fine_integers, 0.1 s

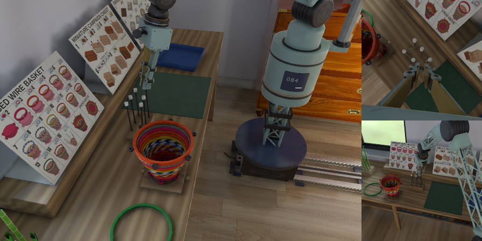R 606 -671 230, 16 -19 -97, -76 -65 0, 13. Base. Camera 1506 -341 859, -74 -15 -66, -20 98 0
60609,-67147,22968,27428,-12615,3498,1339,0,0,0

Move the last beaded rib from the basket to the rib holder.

60609,-67147,21168,27419,-12613,3519,0,-4,0,-1
